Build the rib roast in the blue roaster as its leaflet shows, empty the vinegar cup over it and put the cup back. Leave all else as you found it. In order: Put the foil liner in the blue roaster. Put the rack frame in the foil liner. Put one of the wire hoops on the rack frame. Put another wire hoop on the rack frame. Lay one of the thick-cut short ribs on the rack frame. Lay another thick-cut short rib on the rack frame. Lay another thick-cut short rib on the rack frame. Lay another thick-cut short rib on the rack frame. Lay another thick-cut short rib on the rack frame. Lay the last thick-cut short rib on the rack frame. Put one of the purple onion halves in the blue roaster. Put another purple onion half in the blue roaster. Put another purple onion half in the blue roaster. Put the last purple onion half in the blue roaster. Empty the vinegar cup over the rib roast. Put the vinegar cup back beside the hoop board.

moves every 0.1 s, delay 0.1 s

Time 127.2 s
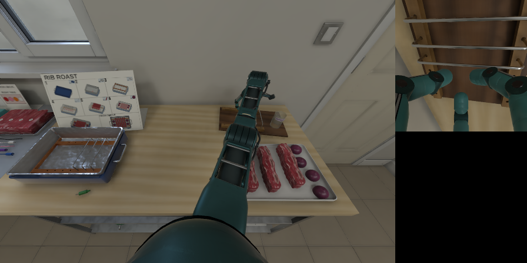C547 R563620405489597523434510425026t500479652i518510652m481511652e533584321 E500547

R505506498500501499500
R510513496
R509517497500501499500
R504517499500502500500
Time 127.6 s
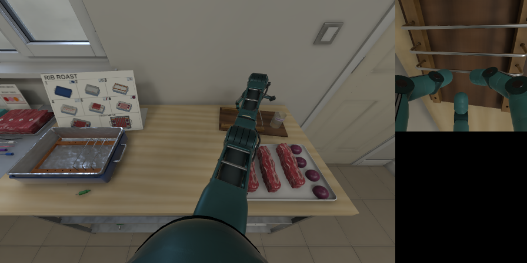C547 R565623405490597523433510426026t500479652i518510652m481511652e534586320 E500547

R499513500500504501500
R497509500499507501500
R496506501499508501500
R497504501500507501500
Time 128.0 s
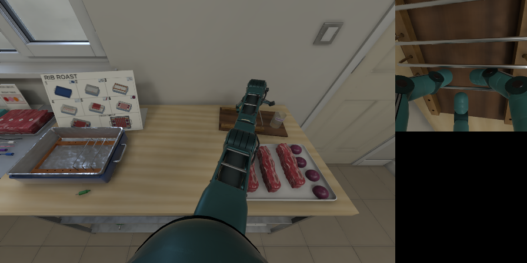C547 R565629404490597523429509430026t500479652i518510652m481511652e533588319 E500547

R499503500500504501500
hold
hold
Rt500502500i498499500m502499500
